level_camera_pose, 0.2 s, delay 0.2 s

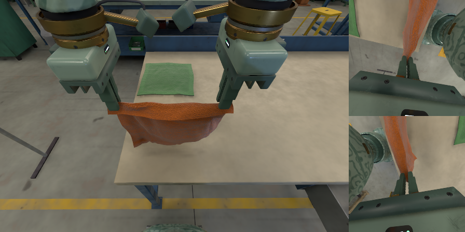R 96 192 193, 0 100 0, -1 0 100, 9. L -121 201 195, -2 100 0, 2 0 -100, 4. Base. Head 0 52. Camera 1265, 0 78 62, 100 0 0
R524548298500600500499500600009 L470550299498600500502500400004 B500500500 E500500

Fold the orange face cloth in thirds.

R524551296500600500498500600006 L470553296499600500502500400000
